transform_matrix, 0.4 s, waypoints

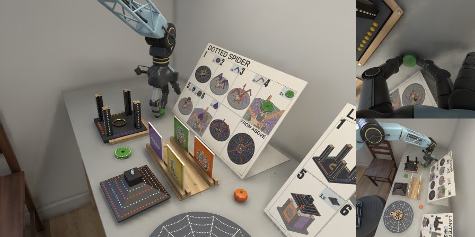R 947 223 28, 2 1 -100, 94 34 3, 32, tips 0 -45 176, 30 123 159, 0 10 176, -30 125 157. Base. Camera 316 -330 479, 69 51 -52, 61 -79 3
matrix: -0.343 0.939 0.024 0.947 0.939 0.343 0.010 0.223 0.001 0.026 -1.000 0.028; gripper: 0.032; thumb: 0.000 -0.045 0.176; index: 0.030 0.123 0.159; middle: 0.000 0.010 0.176; ring: -0.030 0.125 0.157
base: 0.000 0.000 0.000

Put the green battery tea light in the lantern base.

matrix: -0.343 0.939 0.025 0.940 0.939 0.343 0.010 0.225 0.001 0.027 -1.000 0.098; gripper: 0.017; thumb: 0.000 -0.030 0.173; index: 0.030 0.126 0.156; middle: 0.000 -0.006 0.168; ring: -0.030 0.124 0.157
